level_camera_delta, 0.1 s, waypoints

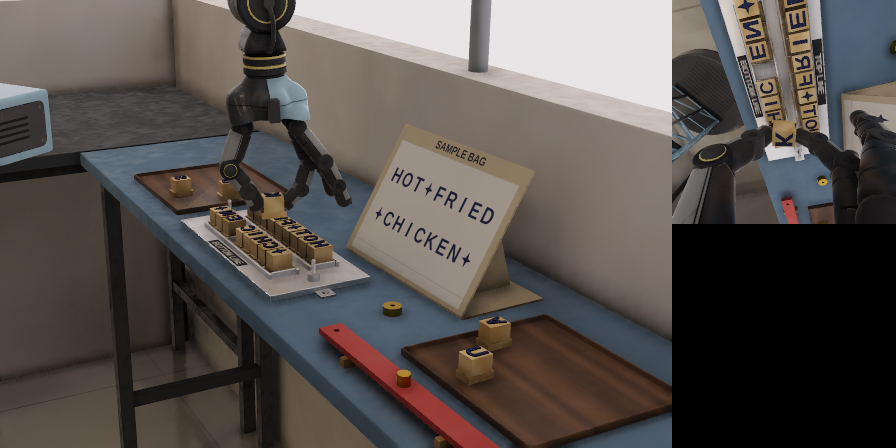R -90 426 1359, 4 100 0, 97 -4 23, 24, tips 0 -25 175, 30 95 176, 0 22 178, -30 98 176. Camera 535, 0 33 95, 100 0 0

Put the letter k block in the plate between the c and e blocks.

R454514558501475501486t500512496i500500500m500481493r500500500
